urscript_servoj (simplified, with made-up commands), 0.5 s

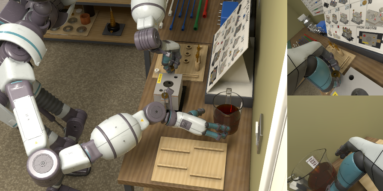R joints 82 56 -58 108 18 -46 129, 878 -229 942, 58 65 -49, 75 -67 0, 116, tips 22 -11 153, 30 126 155, 6 126 154. L joints 146 18 -114 109 88 -101 149, 671 27 987, 1 2 -100, -42 -91 -3, 17, tips 21 -38 153, 34 -75 155, 9 -76 154. Torso joints 380. Base. Camera 934 -1411 2238, -19 69 -70, 98 20 -7
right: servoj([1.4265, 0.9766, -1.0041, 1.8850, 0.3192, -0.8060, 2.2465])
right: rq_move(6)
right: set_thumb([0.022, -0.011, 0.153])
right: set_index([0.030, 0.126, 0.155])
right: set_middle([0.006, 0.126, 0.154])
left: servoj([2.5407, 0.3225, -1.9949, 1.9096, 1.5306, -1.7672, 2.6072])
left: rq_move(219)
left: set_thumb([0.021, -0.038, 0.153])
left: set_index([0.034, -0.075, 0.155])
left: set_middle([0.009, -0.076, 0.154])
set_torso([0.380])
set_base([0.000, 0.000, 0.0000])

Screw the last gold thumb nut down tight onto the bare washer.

right: servoj([1.4250, 0.9764, -1.0044, 1.8839, 0.3183, -0.8047, 2.2471])
right: rq_move(5)
right: set_thumb([0.021, -0.010, 0.153])
right: set_index([0.030, 0.127, 0.155])
right: set_middle([0.006, 0.127, 0.154])
left: servoj([2.5849, 0.5745, -2.0367, 2.1591, 1.0989, -1.2655, 1.7863])
left: rq_move(251)
left: set_thumb([0.023, -0.052, 0.150])
left: set_index([0.033, -0.069, 0.153])
left: set_middle([0.009, -0.069, 0.151])
